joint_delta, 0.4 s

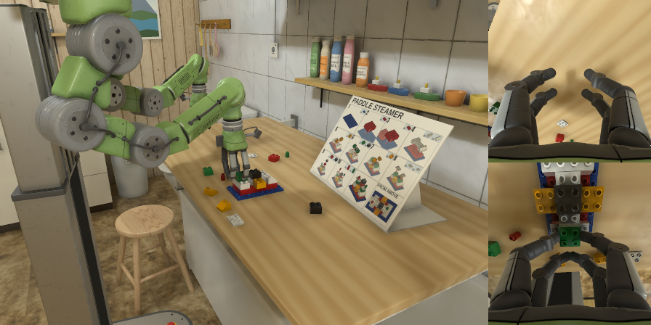R joints -31 -34 82 62 126 140 -120, 388 -10 924, 2 1 -100, 12 -99 0, 24, tips 18 -19 145, 18 21 146, -18 5 145, -18 -4 145. L joints 42 -24 84 54 119 150 -52, 370 456 956, 0 0 -100, 63 78 0, 42, tips 19 29 147, 18 -29 147, -18 -29 147, -18 29 146. Torso joints 741. Base. Camera 132 -988 1360, 26 89 -36, 96 -29 -2

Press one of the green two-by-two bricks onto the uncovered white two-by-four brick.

R501499509491494511491488t500499500i500500501m500500501r500499500 L500499502500499501499501t500500500i500500500m500500500r500500500 B500500500
